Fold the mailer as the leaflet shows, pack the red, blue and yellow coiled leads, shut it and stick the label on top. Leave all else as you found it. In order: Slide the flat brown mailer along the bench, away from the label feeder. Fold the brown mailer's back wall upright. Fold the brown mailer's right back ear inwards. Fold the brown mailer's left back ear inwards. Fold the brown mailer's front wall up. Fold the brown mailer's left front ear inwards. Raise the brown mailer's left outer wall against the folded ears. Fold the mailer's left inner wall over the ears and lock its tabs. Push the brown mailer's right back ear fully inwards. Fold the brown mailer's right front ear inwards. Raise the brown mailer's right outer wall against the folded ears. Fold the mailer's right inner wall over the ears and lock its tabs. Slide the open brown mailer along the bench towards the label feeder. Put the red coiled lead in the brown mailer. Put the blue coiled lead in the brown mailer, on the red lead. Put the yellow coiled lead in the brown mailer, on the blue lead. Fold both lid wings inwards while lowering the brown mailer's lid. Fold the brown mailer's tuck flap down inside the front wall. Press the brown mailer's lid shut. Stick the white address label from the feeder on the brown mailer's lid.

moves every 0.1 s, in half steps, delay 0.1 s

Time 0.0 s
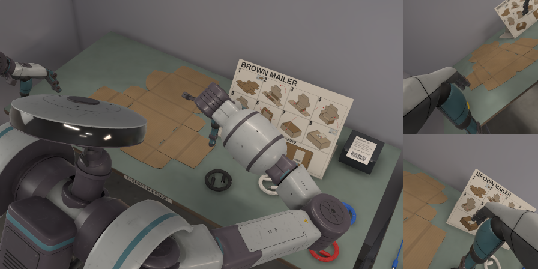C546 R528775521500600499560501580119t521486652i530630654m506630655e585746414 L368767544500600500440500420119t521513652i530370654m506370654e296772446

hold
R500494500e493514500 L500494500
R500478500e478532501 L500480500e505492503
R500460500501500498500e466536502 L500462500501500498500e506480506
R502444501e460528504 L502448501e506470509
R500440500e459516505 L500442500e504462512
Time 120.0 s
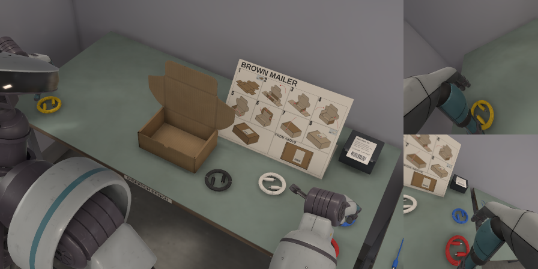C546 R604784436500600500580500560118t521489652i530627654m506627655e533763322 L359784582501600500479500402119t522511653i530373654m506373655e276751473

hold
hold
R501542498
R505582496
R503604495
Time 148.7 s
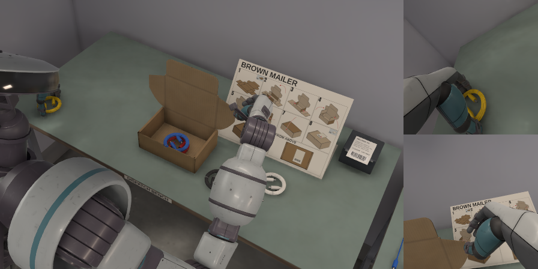C546 R541757528459568561571482568025t522535653i530580654m506581654e508790389 L358808583500600501480501402092t521497653i529386655m506382654e280759468

Lt500499500m500505500
Lt500492500i500505500m500502500
Lt501476500i499516501m500508500
Lt502462497i499525499m500513499
Lt502461496i499525499m500514499
L500494500t503464496m500514499
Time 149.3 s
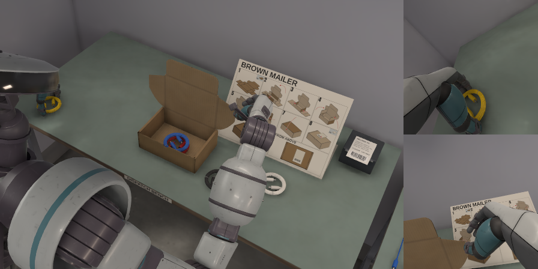C546 R541757528459568561571482568025t522535653i530580654m506581654e508790389 L358808583500600501480501402086t521494653i530389655m506387654e280759468

L500476500t502467497i499522499m500512499
L499450502t502471498i500520500m500511500
L499426502t501474499i500517500m501510500
L500412500t501477499i500515500m501509500
L500408500t501479499i499514500m500508499
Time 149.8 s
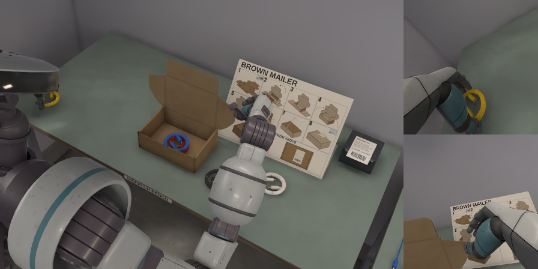C546 R541757528459568561571482568025t522535653i530580654m506581654e508790389 L357800583500600500480500402086t521494653i530389655m506387654e278756470

L500428500
L500464500
L500492500t501479500
hold
hold
L541498483500514500500
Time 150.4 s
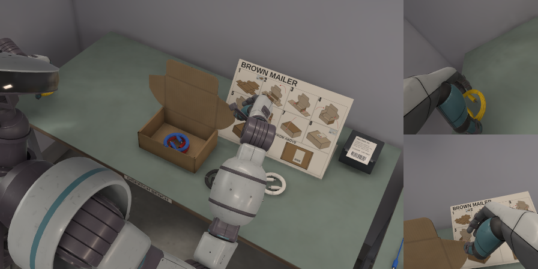C546 R541757528459568560571482568025t522535653i530580654m506581654e508790389 L358786583500600500480500402086t521495653i530389655m505388654e276750473

L584496467500528500500t502475499i500515500m501508500
L611494458502538501500t502474499i500516500
L610494460502538501500
L610494460503538499500i499516500
L611494458501538498500
